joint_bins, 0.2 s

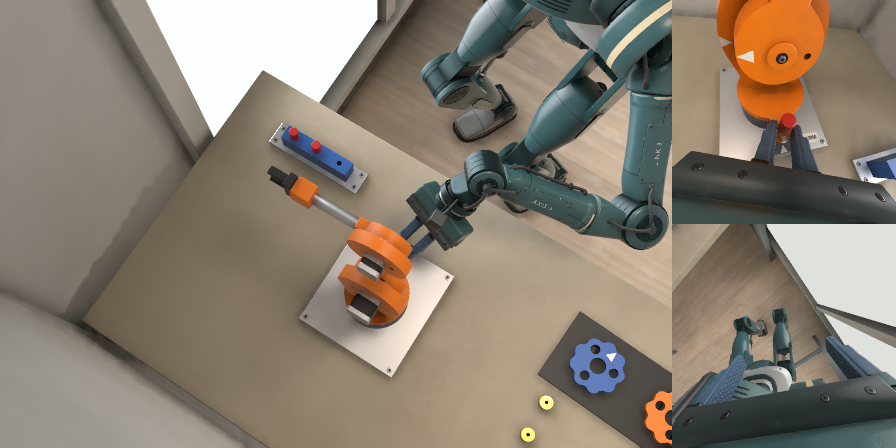R joints 6 137 40 135 -27 81 -125, 218 -188 287, 0 0 -100, 0 -100 0, 110. L joints 35 44 -32 116 26 -81 44, 556 260 86, 74 4 -67, 6 -100 1, 19. Torso joints 361. Base. Camera 796 546 1548, -11 -26 -96, -85 53 -5

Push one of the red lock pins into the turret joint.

128 128 128 128 128 128 128 255 128 128 128 128 128 128 128 73 128 128 128 128
